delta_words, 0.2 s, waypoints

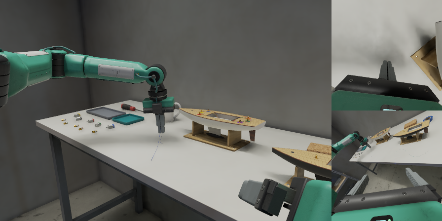R 133 178 233, -1 43 90, 89 42 -19, 110. L -30 314 944, 5 100 4, 99 -4 -16, 1. Camera 1153, -1 25 97, 100 4 0

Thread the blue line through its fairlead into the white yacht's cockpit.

R tipaway 0 L right 2 down 7 away 9 tipleft 1 open 4
